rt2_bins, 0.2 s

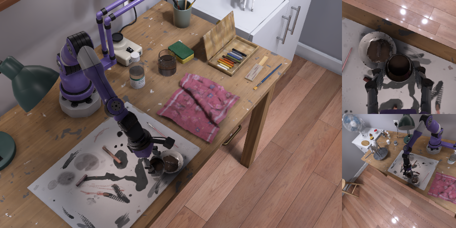R 424 -19 67, 30 19 -93, 52 -85 0, 48. Camera 924 -447 1110, -45 45 -77, 71 71 0

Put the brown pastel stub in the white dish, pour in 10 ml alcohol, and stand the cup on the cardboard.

0 125 108 119 128 128 128 115
